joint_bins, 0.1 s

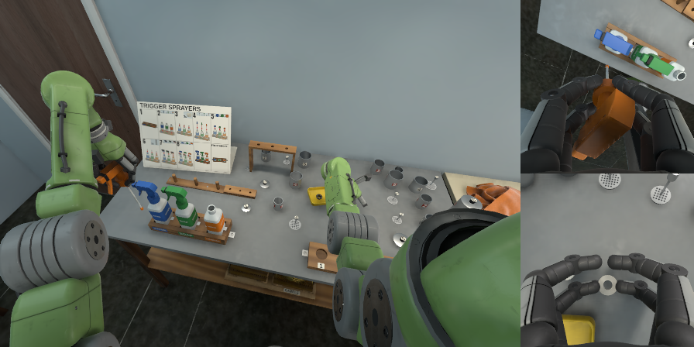R joints 32 20 36 22 122 80 -33, 488 -606 38, -11 -56 -82, -98 19 0, 5, tips 18 -13 128, 18 8 126, -18 18 130, -18 -17 130. L joints -4 40 59 13 58 -146 142, 649 162 332, 0 0 -100, -18 -98 0, 11, tips 18 13 146, 18 -14 146, -18 -14 145, -18 14 146. Torso joints 784. Base. Head -22 48. Camera 108 -31 829, 62 -25 -74, -37 -93 0

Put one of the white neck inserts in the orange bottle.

128 128 128 128 128 128 128 11 128 128 128 128 128 128 128 128 128 128 128 128 128 128 128 128 128 128 128 0 128 128 128 128 128 128 128 128 128 128 128 128 128 128 128 128 128 128
